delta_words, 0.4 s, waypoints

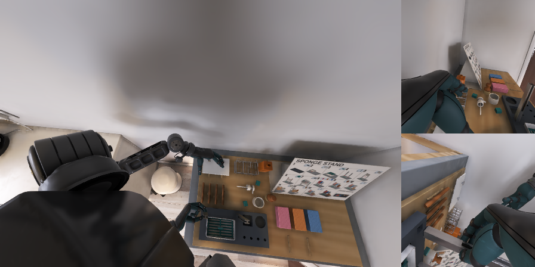R 15 754 -103, 97 25 -7, 7 0 100, 9, tips 15 34 124, 24 58 126, 6 58 125, -10 43 56. L 50 675 96, 31 73 -61, -94 15 -31, 96, tips 15 12 123, 21 -106 124, 4 -106 125, -13 -107 122. Base. Camera 886, 0 92 39, 100 0 0

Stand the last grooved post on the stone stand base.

R right 2 down 5 near 2 tipaway 1 tipleft 1 close 9t501513496i498492497m499494497r500500500 L right 0 B500500500
